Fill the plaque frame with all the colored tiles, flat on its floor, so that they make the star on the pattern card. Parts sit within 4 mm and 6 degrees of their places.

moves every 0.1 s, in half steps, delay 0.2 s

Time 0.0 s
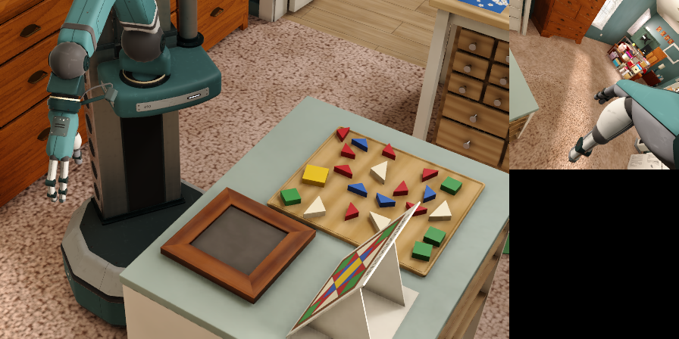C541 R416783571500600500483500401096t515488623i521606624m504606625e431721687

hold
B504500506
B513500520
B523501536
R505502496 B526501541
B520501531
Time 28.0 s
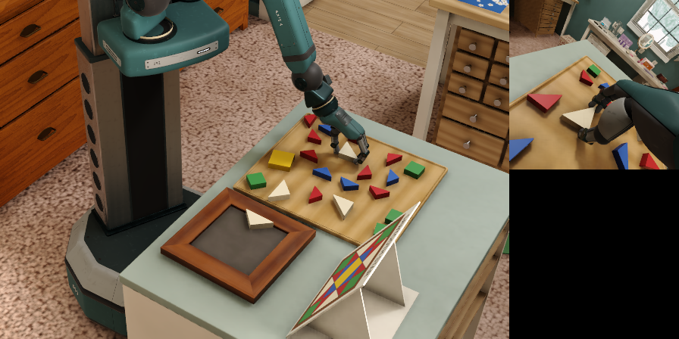C541 R571832657506600505584498446043t515518625i524576625m506576625e503704687

Rt500507499i499496500m500497500
Ri500495499m500497499
Ri500494499
Rt501504500i500496500m500499500
Rt501502500i499498500
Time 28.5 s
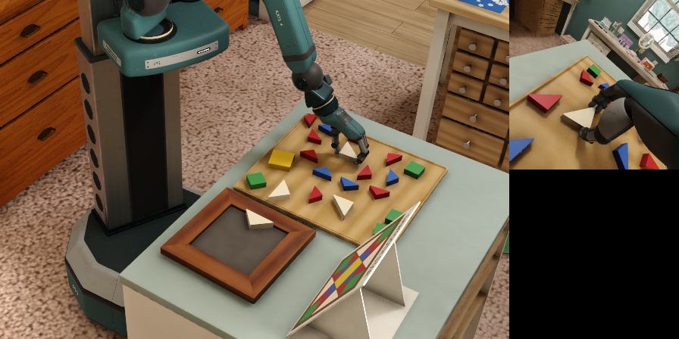C541 R571832657506600505584498446039t515520624i524575625m506573625e503704687

Rm501501501
Rt501501499
Rt500501500i500498500
Rt500501500i500499500m499500500
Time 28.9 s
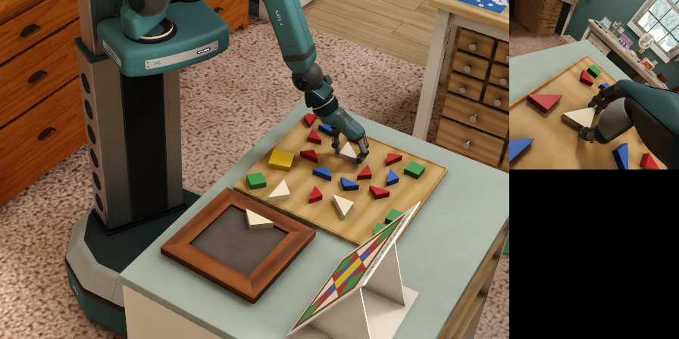C541 R571832657506600505584498446040t515520624i524576626m506573625e503704687

Rt500499500i500501500m500501500
Rt500497500i500503500m500503500
Rt500495500i500505500m500506500
Rt500493500i499507500m500509500
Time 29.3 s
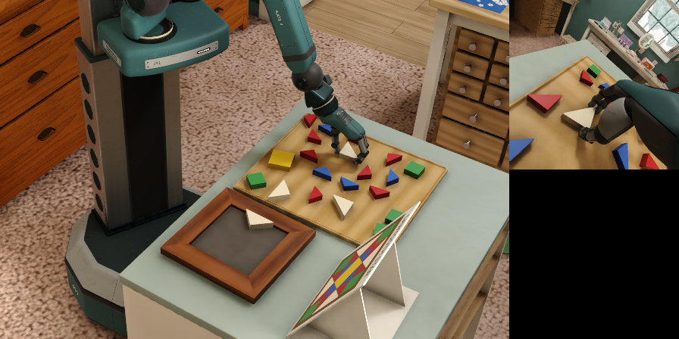C541 R571832657506600505584498446042t515518624i525577626m506574625e503704687

Ri499505500
Ri499501500m501503500
Rt500499500
hold
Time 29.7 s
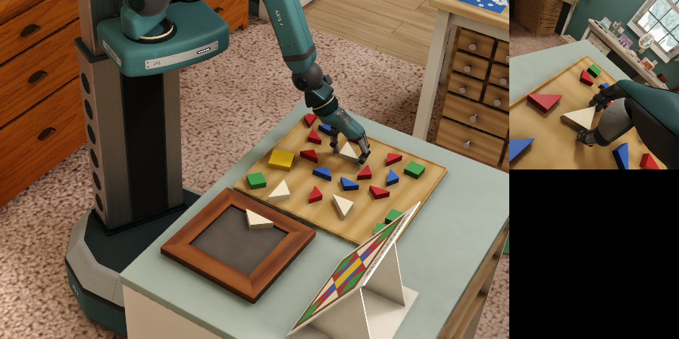C541 R571832657506600505584498446055t515512624i524583626m506582625e503704687

R500496500t500506500i500496500m500495500
R500482500i500496500
R500464500i500495500m500495500
R500454500t500501500i500499500m500499500
R497456500t500504499i500497499m500498499
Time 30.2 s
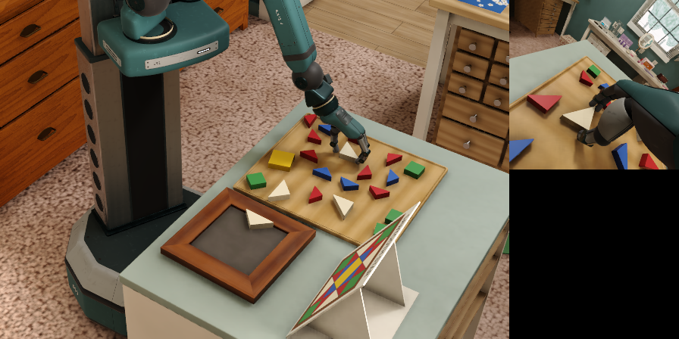C541 R571830657506600505584498446047t515516624i524579626m506578625e501702688

R497474500t500502500i500497500m500498500
R500490500t500503500i500497500
Rt500499500i501500500m500501500
Rt500504500i500498500m500498500
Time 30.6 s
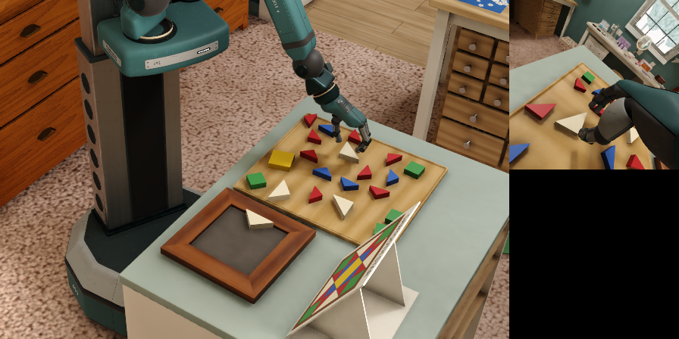C541 R571823657506600505584498446041t515519624i524575625m506576625e498698689

Rt500493500i500506500m500506500
R501508502503504497500i500506500
R503516500505506496500t500492500i500506500
R503514500
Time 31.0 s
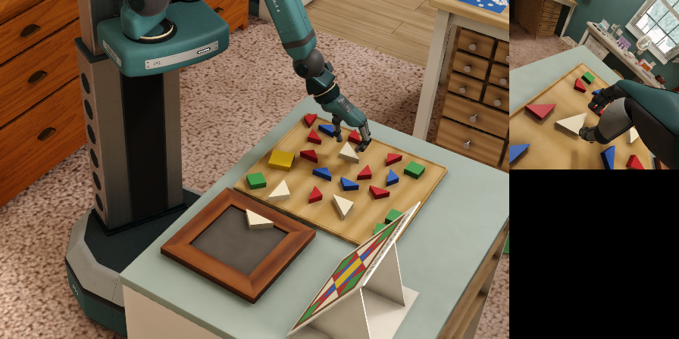C541 R571823657506600506583498445048t515516624i524579626m507579625e498698689

R500506500502502499500
hold
hold
R500514500
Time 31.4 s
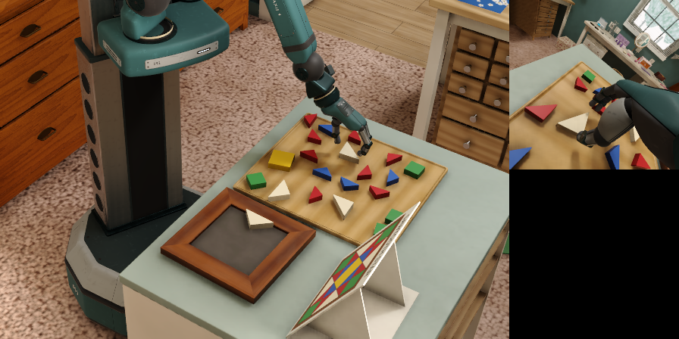C541 R571825657508599507582498443054t515512624i524581626m507581625e499700689

R500528500
R500536500
R500532500t500506500i500495500m500495500
R500518500
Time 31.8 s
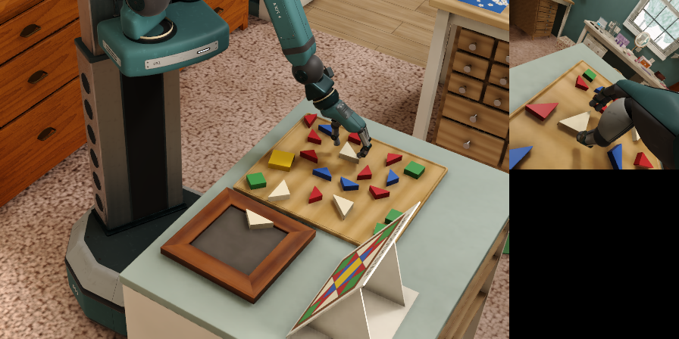C541 R571828657508599507582498443054t515512624i524581626m507581625e501702687

R499506498i500495500m500495500
Rt500502500i500499500m500499500
Rt500505500i500498500m500499500
R500500500t500506499i499497499m500499499
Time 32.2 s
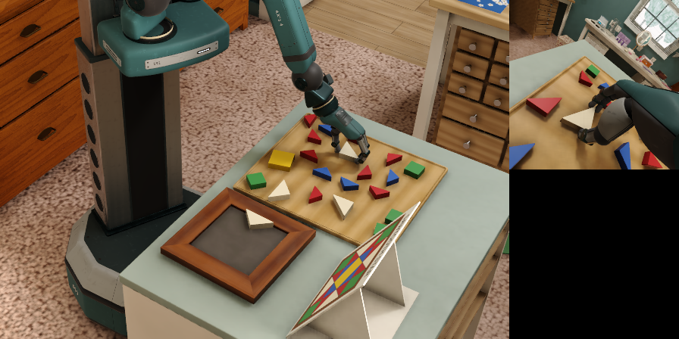C541 R571832657508599507582498443045t515517624i524577626m506576625e503704687

Rt500507499i499496499m500497499
Ri499495499m500496499
R500500500m500497500
hold
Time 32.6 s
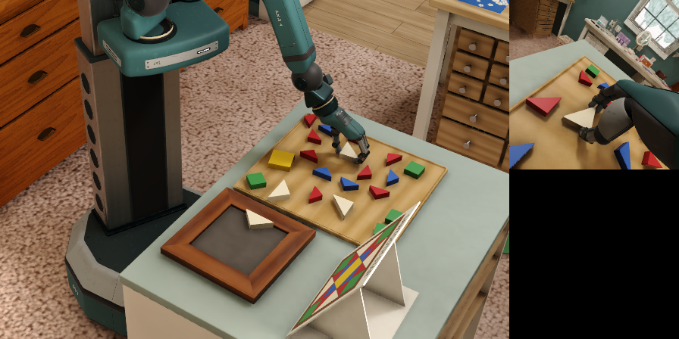C541 R571832657508599507582498443041t515520624i524576625m506575624e503704687

hold
R500482500t501505499
R497462497
R490440485502506499500
R477432467503512500500t500505500
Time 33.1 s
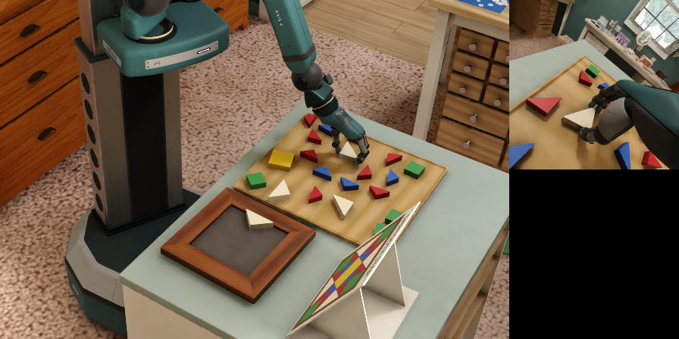C541 R571828657508599507582497443040t515519624i524576625m506574625e501702688

R452452433506522498500
R431480403506532495500m500499500
R421498386505538493500t500504499i500497500
R418500383505540493500m501500500
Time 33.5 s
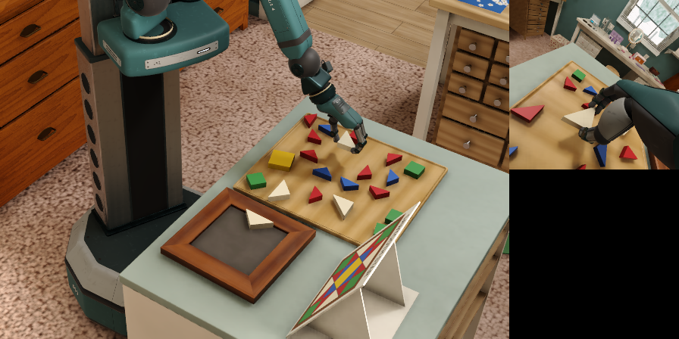C541 R563819645511599508573498431040t515519624i524576625m506574625e492695685

R415502383505540493500t500502500
R414502381505540493500i499497500m500501500
R416502380505540493500
R416500380503538492500
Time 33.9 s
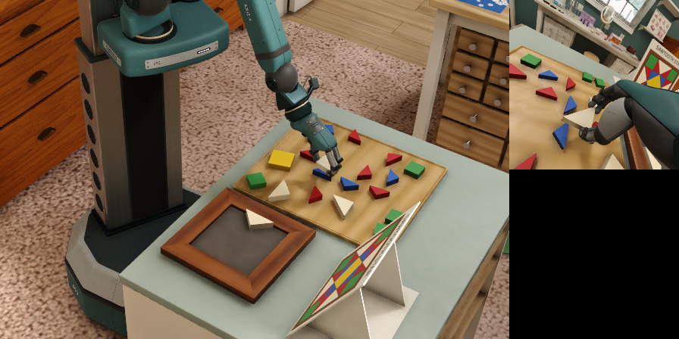C541 R549819625517598508554498416041t515519624i524576625m507574625e485696675

R413500380503538492500t501502500i499498500
R411502381503538492500t501501500
R413502380502536493500
R413502382501534492500t500501500
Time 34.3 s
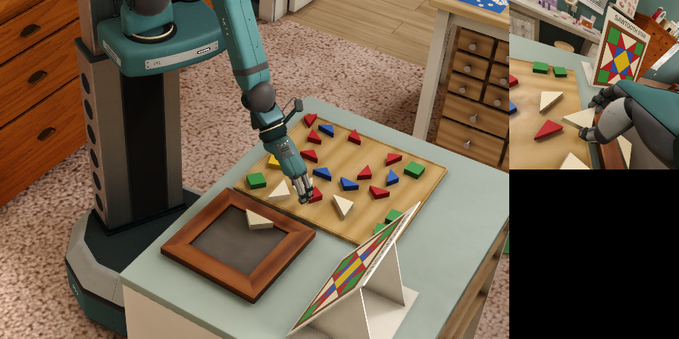C541 R534819601525597506529498404041t515519625i524576626m506574625e478699666

R418510388499530493500
R426518400499524496500
R444524424499514498500
R462522451498508501500
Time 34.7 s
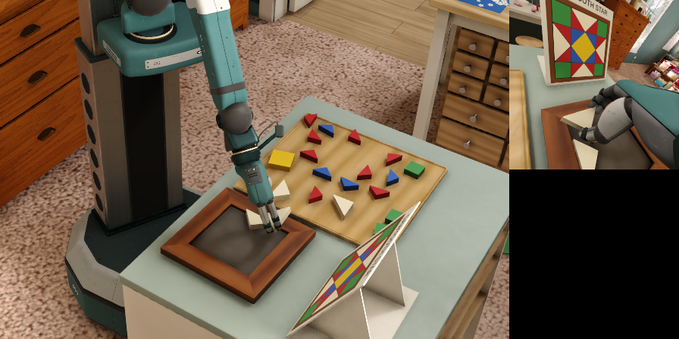C541 R518820578531595501506499400042t515518625i524576626m506574625e472705656

R479514476
hold
hold
hold
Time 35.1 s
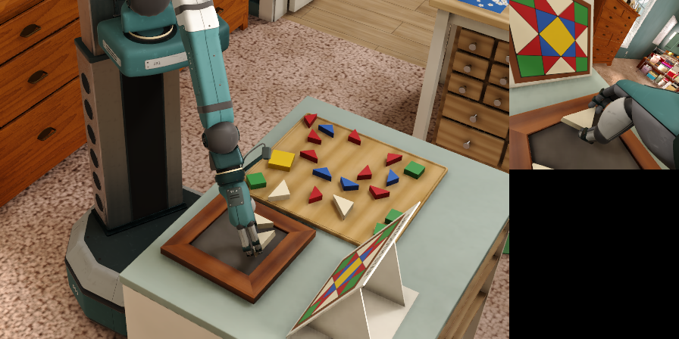C541 R512824569531595499501498400042t515518625i524576626m506574625e470709652

hold
hold
R502512499
R502522499
R502528499
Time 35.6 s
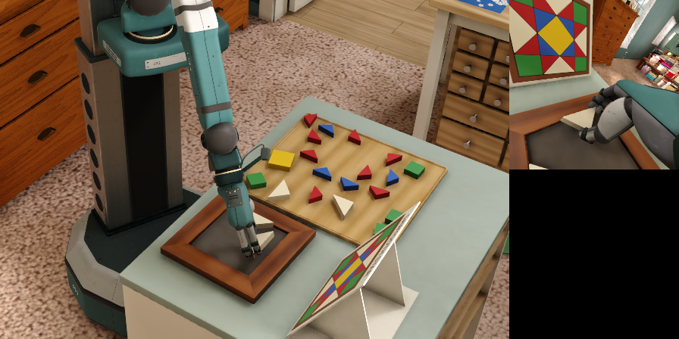C541 R512824569530595499501498400042t515518625i524576626m506574625e470709652

R500522500t500501500i500499500
R498514501t500501500
Rt500499500i500501500m500501500
Rt500497500i500503500m500504500
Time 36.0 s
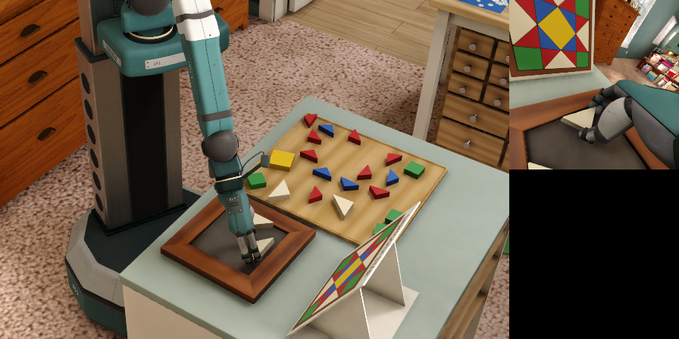C541 R512829569530595499501498400042t515518625i524576626m506574625e471712650

Rt500495500i500505500m500505500
hold
Rt500497500
hold
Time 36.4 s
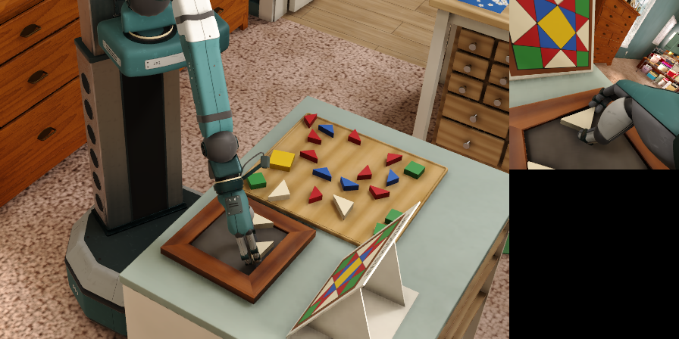C541 R512829569530595499501498400051t515514625i524581626m506579625e471712650

R500498500
R500484500i500499500
R500470497498496501500t500495500i500504500m501506501
R501468489491486511500
R503474479485474519500
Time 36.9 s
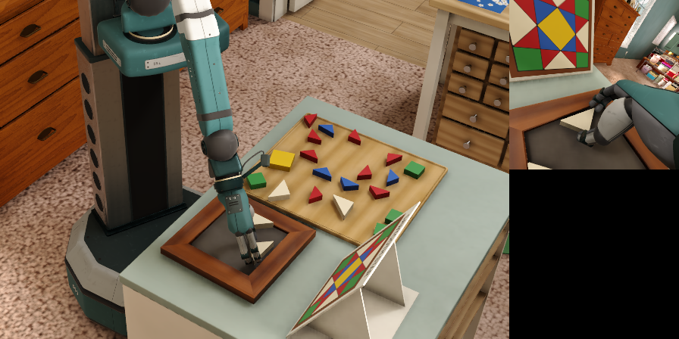C541 R512825569529596498503497400056t515511625i524583626m506582625e470711651

R506486471478466527500
R506496468474462531500
R504504475476466527500
R503504482483476520500
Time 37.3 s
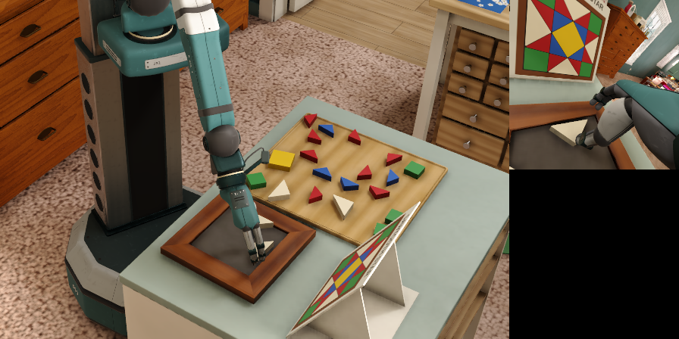C541 R512823563515598489525486404061t515509625i524585626m507585626e471711651

R501502489491488511500
R500498494
hold
hold
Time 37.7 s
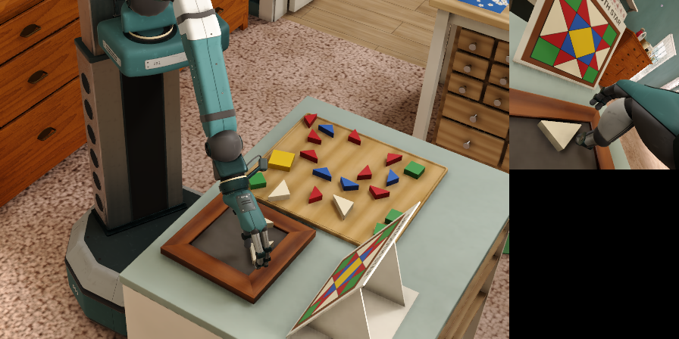C541 R512823560507598482537481409061t515509625i524585626m507585626e471713650

R499508508
R496518514
R498524513
R500522506
R509516498500498500500
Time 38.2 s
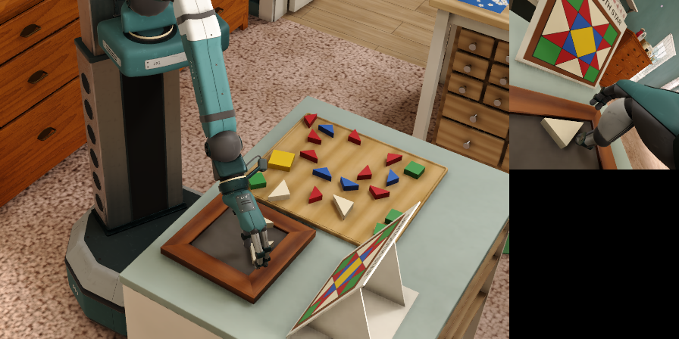C541 R512825562507598483537481409061t515509625i524585626m507585626e471714650

R516506491
R521500487500498500500
R516500488500498500500
R511498491
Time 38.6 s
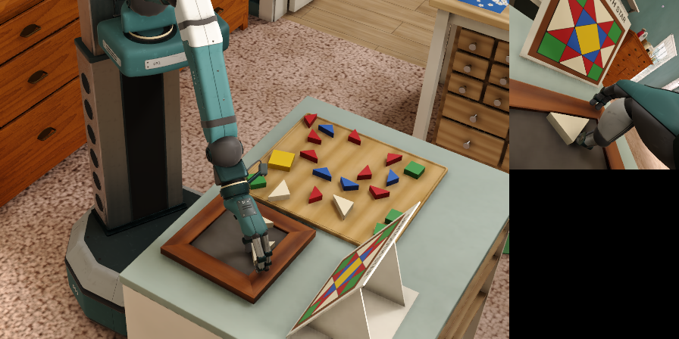C541 R514828561508598483538481410061t515509625i524585626m507585626e473716649

hold
hold
hold
R497484500
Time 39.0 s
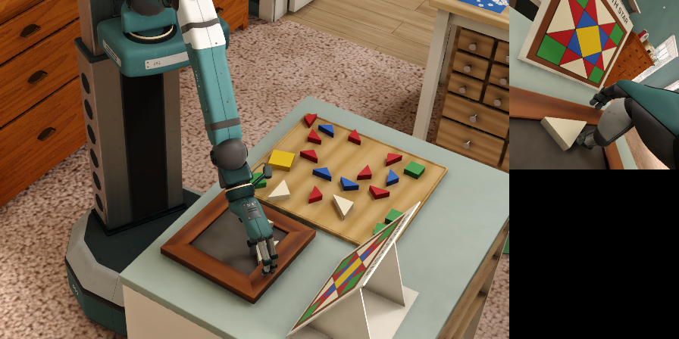C541 R516828560508598483539481410062t515508625i524585626m507585626e473717648

R497468505t500506500i500496500m500494500
R504456529500492506500t500501500i500501500m500499500
R513458560499484511500t501505499i500499499m500497499
R524472594499474517500t500504500i500496500m500495500
